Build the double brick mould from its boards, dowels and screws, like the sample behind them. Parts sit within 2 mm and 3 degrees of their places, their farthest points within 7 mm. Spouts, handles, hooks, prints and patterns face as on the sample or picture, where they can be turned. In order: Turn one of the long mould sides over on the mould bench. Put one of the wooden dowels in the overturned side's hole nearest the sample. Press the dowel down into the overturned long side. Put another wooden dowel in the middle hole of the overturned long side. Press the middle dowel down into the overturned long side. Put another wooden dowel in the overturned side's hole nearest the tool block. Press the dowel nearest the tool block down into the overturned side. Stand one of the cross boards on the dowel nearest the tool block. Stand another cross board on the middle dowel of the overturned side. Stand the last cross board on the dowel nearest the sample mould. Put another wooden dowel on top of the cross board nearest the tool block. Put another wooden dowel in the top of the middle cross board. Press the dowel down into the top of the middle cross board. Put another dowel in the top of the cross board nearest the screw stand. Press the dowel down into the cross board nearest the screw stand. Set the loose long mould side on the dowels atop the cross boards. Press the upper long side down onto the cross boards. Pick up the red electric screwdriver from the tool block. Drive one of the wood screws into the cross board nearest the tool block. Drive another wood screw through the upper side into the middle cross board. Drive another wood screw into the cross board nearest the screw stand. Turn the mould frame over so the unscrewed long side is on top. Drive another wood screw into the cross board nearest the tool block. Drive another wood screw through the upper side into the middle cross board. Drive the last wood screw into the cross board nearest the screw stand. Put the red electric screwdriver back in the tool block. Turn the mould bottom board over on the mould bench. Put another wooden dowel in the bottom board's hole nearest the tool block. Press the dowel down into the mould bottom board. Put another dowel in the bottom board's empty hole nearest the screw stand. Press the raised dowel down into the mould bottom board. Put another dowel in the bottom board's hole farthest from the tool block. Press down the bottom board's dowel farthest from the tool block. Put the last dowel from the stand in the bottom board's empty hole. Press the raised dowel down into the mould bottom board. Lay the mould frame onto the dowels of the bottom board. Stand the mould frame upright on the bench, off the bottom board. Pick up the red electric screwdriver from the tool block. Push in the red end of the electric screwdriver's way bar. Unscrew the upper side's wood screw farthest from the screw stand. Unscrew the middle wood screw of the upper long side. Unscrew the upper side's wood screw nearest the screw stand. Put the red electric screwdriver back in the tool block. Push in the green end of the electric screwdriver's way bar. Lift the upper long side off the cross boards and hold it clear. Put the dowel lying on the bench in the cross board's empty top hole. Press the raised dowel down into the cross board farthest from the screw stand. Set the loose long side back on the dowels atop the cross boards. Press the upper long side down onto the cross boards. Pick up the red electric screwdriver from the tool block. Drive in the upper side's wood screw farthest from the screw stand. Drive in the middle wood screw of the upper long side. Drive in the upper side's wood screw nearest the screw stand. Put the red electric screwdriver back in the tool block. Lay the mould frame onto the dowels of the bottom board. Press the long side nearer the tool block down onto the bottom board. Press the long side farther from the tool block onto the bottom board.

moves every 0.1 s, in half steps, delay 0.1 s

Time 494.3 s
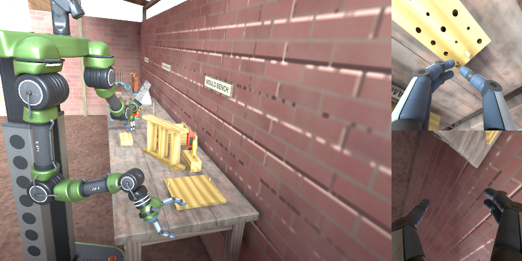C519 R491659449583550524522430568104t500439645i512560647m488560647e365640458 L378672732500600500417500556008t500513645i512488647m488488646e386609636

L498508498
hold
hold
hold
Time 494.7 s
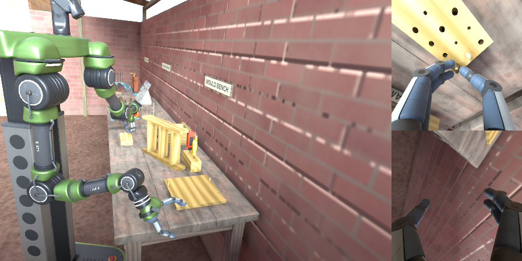C519 R491659449583550524522430568104t500439645i512560647m488560647e365640458 L378674732500600500417500556008t500513645i512488647m488488646e386609636

hold
Lt500496500i500505500m500504500
hold
Lt500496500i500505500m500505500
Lt500501500i500501500m500505500
Lt500501500m500505500
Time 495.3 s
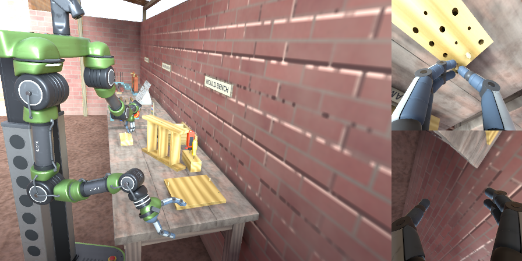C519 R491659449583550524522430568104t500439645i512560647m488560647e365640458 L378674732500600500417500556002t500510646i512491647m488492646e386609637

Lt500499500i500502499m500499500
Lt500497499
Lm500498500
L500500498
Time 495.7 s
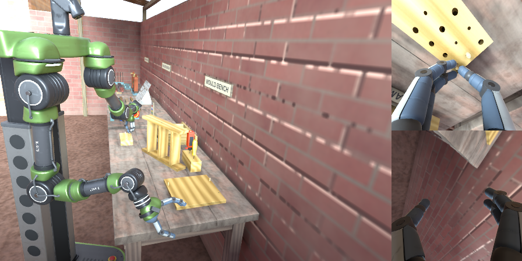C519 R491659449583550524522430568104t500439645i512560647m488560647e365640458 L378674732500600500417500556002t500510645i512491647m488493646e386609637

hold
hold
L500482498
L502464500
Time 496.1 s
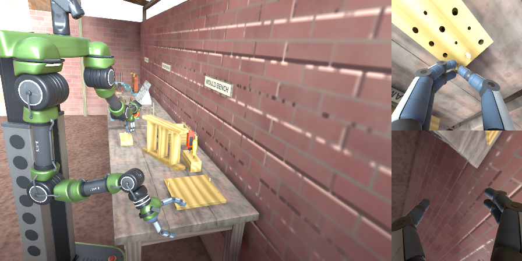C519 R491659449583550524522430568104t500439645i512560647m488560647e365640458 L378674732500600500417500556001t500510645i512491647m488493647e386609637

L518442501
L538432500500504500500
L570430502500508502500
L598432502500510502500
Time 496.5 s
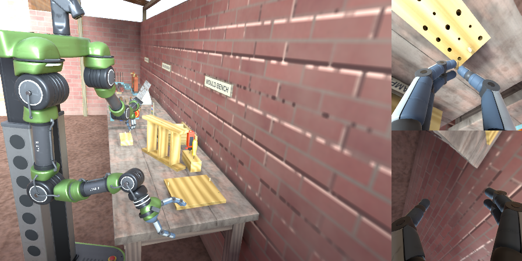C519 R491659449583550524522430568104t500439645i512560647m488560647e365640458 L381666732500600500417500556001t500510645i512491647m488493647e387609636

L616436503500512500500
L624436501500514500500
L624438497500514500500
L624436493500514500500
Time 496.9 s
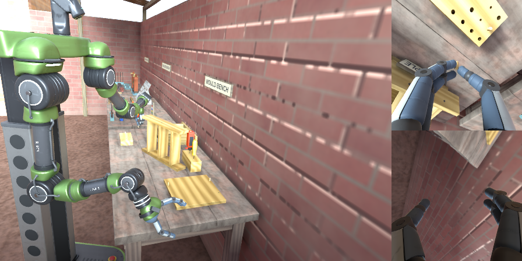C519 R491659449583550524522430568104t500439645i512560647m488560647e365640458 L399655733499600500421499562001t500510645i512491647m488493647e395606638

L624438489500514498500
L623438487500516498500
L623440481500516500500
L623440477500516500500
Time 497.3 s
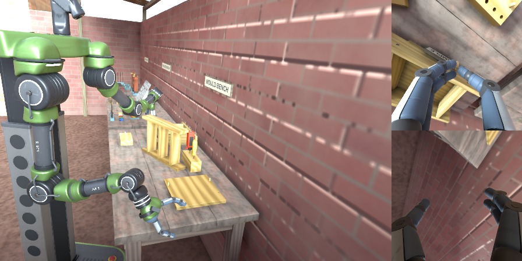C519 R491659449583550524522430568104t500439645i512560647m488560647e365640458 L422645732499600500427499568001t500510645i512491647m488493647e406601639

L623442471498516500500
L622444469500516498500
L622446461500518500500
L622448457500518500500
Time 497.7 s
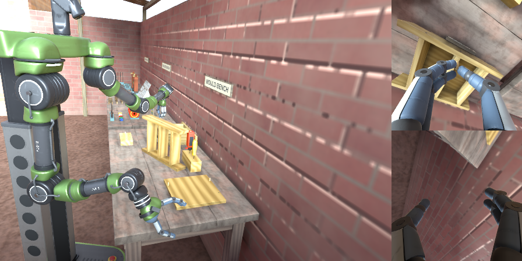C519 R491659449583550524522430568104t500439645i512560647m488560647e365640458 L444635727499600500434499575001t500510645i512491647m488493647e417595638

L619448449500520500500
L617450443500520498500
L614454435500520498500
L612456429500520500500
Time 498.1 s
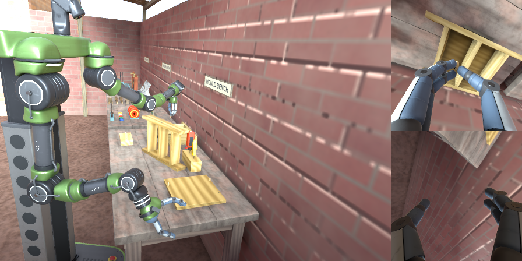C519 R491659449583550524522430568104t500439645i512560647m488560647e365640458 L465627719499600500443499582001t500510645i512491647m488493647e427590635

L607460420500522500500
L603462414500522500500
L597468406498522500500
L592472400498522500500
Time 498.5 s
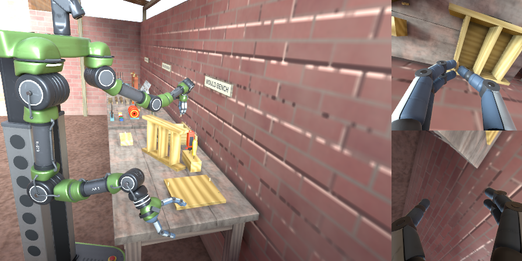C519 R491659449583550524522430568104t500439645i512560647m488560647e365640458 L484620706499600501454499589001t500510645i512491647m488493647e437588629

L584476393500524498500
L577482385500524498500
L569486380500524500500
L563490374500524500500
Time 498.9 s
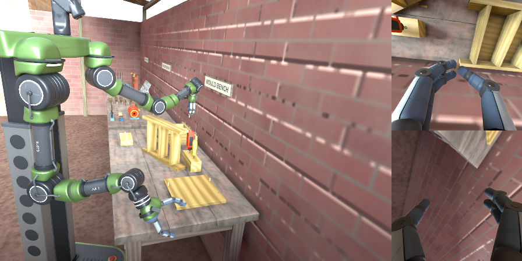C519 R491659449583550524522430568104t500439645i512560647m488560647e365640458 L502615686499600501469499595001t500510645i512491647m488493647e445592617

L553494371500524500500
L544500367498524500500
L536506366498524500500
L530510364498524500500
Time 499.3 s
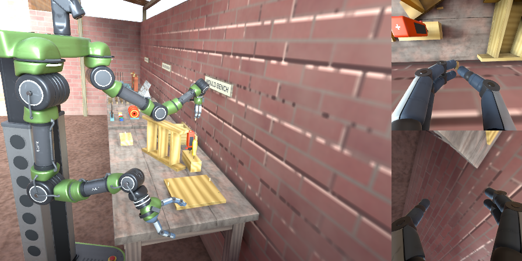C519 R491659449583550524522430568104t500439645i512560647m488560647e365640458 L512615663499600501483499599001t500510645i512491647m488493647e448599605

L522514362500524500500
L516516361500522500500
L510520361500522500500
L504524362498522500500
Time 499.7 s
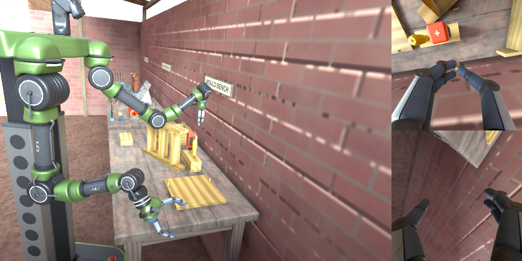C519 R491659449583550524522430568104t500439645i512560647m488560647e365640458 L516618640499600501497499600001t500510645i512491647m488493647e447607592

L498526362498522500500
L492530364498522500500
L488532364500522500500
L484536365500522500500
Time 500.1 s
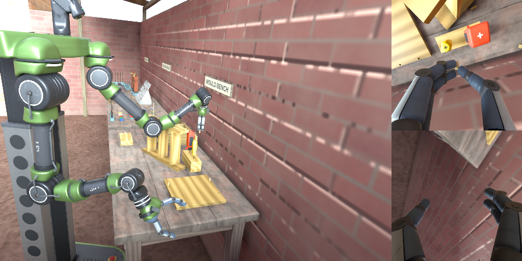C519 R491659449583550524522430568104t500439645i512560647m488560647e365640458 L516622619500600501509499600001t500510645i512491647m488493647e444613583

L480538367500522500500
L476540369498522500500
L472542369498522500500
L468544372498520500500
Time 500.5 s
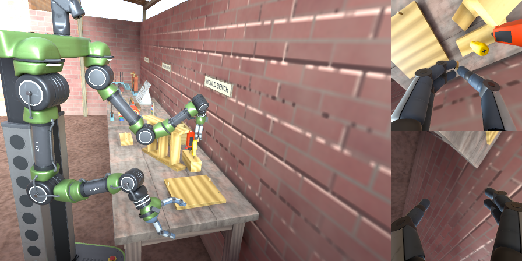C519 R491659449583550524522430568104t500439645i512560647m488560647e365640458 L513629595500600501522499597001t500510645i512491647m488493647e437621572

L467548374498520500500
L465546382500520500500
L473532417
L486516459
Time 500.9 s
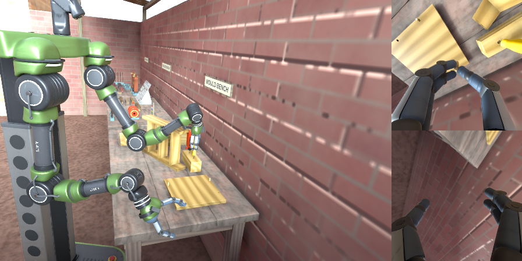C519 R491659449583550524522430568104t500439645i512560647m488560647e365640458 L508637573500600501534499594001t500510645i512491647m488493647e428627563

L495504488498502500500
hold
hold
L486518461500508500500
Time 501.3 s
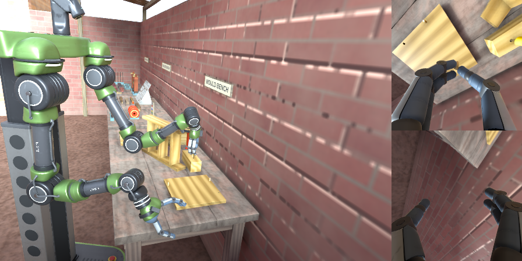C519 R491659449583550524522430568104t500439645i512560647m488560647e365640458 L506639568500600501537499593001t500510645i512491647m488493647e426628561

L471536420500514500500
L459552388500520500500
L455556380500520500500
L453560383498522500500
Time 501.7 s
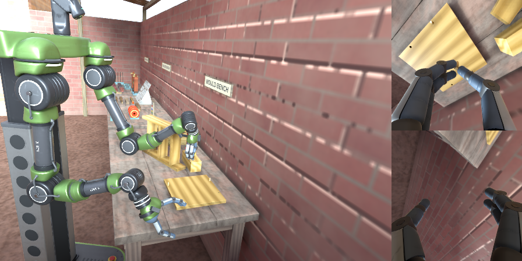C519 R491659449583550524522430568104t500439645i512560647m488560647e365640458 L503644557500600501543499590001t500510645i512491647m488493647e421630558

L453564385498522500500
L453568389498522500500
L454568391498522500500
L454568397498522500500
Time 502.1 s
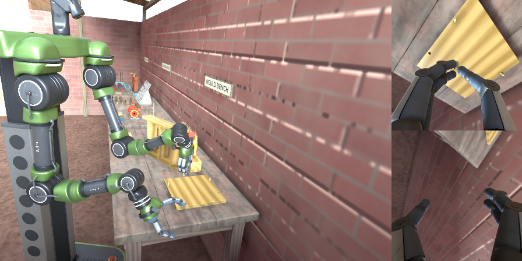C519 R491659449583550524522430568104t500439645i512560647m488560647e365640458 L495656536500600501555499584001t500510645i512491647m488493647e412633553

L456568406498520500500
L468570434498514500500
L480566461498508500500
L491546484
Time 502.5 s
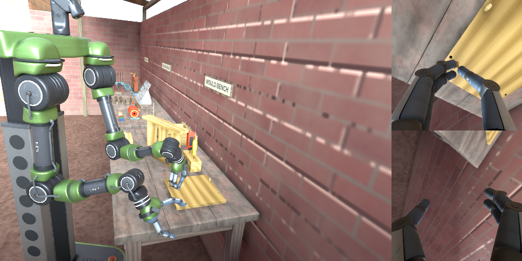C519 R491659449583550524522430568104t500439645i512560647m488560647e365640458 L487669519500600501565500576001t500510645i512491647m488493647e405635551

L496524494
L498506500
hold
hold
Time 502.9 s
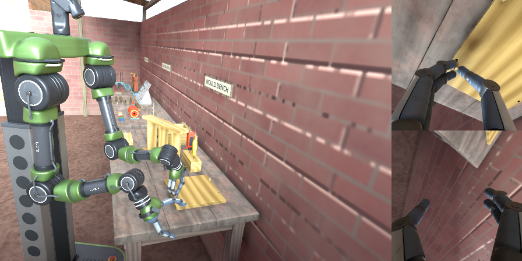C519 R491659449583550524522430568104t500439645i512560647m488560647e365640458 L487674518500600500566500576001t500510645i512491647m488493647e405635551

hold
hold
hold
L498498504
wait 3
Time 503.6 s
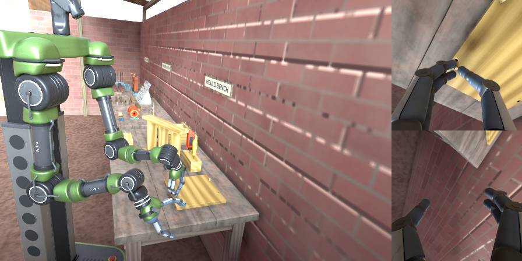C519 R491659449583550524522430568104t500439645i512560647m488560647e365640458 L487674518500600500566500576001t500510645i512491647m488493647e405635551

L498500500
L496504498
L496506498
L496508500
L498508500
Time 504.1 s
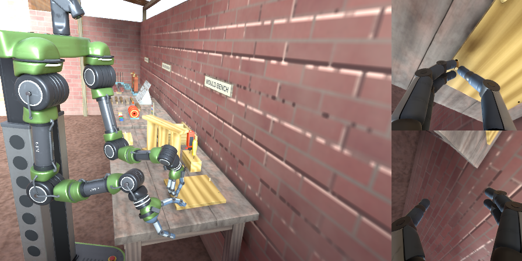C519 R491659449583550524522430568104t500439645i512560647m488560647e365640458 L486675518500600500566500576001t500510645i512491647m488493647e404635551

L498508500
L498510500
L498510502
hold
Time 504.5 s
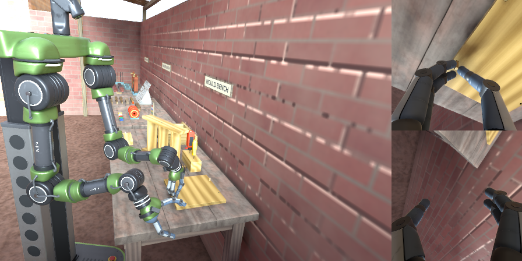C519 R491659449583550524522430568104t500439645i512560647m488560647e365640458 L486676518500600500566500576001t500510645i512491647m488493647e404635551

L498504502
L498502500
hold
hold
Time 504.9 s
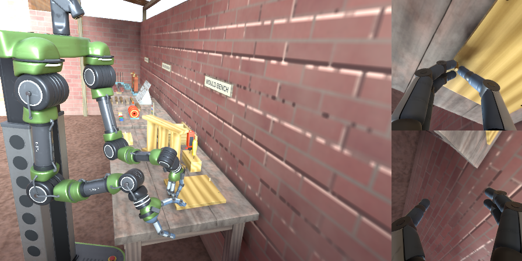C519 R491659449583550524522430568104t500439645i512560647m488560647e365640458 L486677518500600500565500576001t500510645i512491647m488493647e404636551

Lt500499500
L498496500t500499500i500501500
L498480500t500501500i500499500m500499500
L496464500t500502500i500498500m500497500
L486460495t500503500i500497500
L475468489t500502500i500497500m500496500
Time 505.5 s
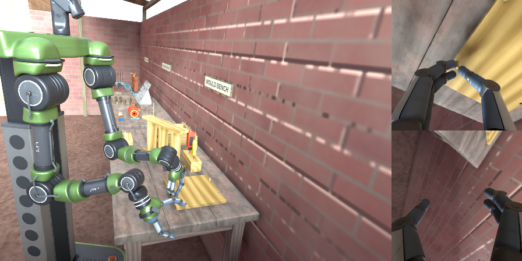C519 R491659449583550524522430568104t500439645i512560647m488560647e365640458 L486675518500600500566500576003t500511645i512490647m488492647e404635551

L477482489
hold
hold
L498500502
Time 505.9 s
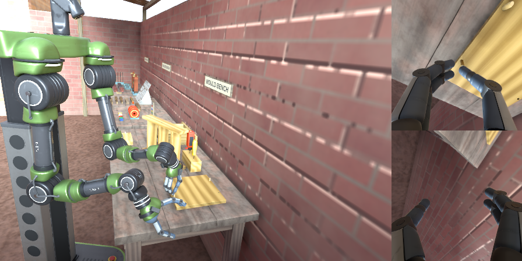C519 R491659449583550524522430568104t500439645i512560647m488560647e365640458 L483671516500600500566500576008t500513645i512487647m488488647e403636551

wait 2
L498498500500500498500
L498502500
L498508502
L498514502
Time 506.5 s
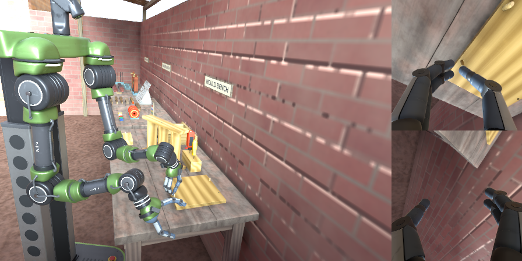C519 R491659449583549524522430568104t500439645i512560647m488560647e365640458 L483671516500600500566500576008t500513645i512487647m488488647e403636551

L498518502
L498520502
L498520502
L498522500
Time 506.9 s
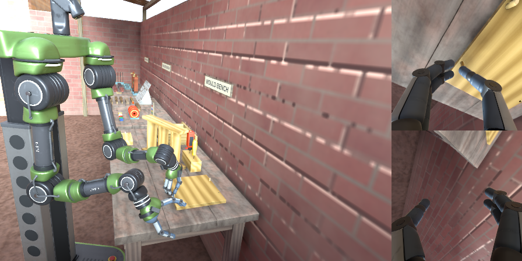C519 R491659449583550524522430568104t500439645i512560647m488560647e365640458 L483673516501600500566500576008t500512645i512487647m488488647e402636551

L496524500t500501501i500501500
L496528500t500502501
L496530500
L496532500t500503502
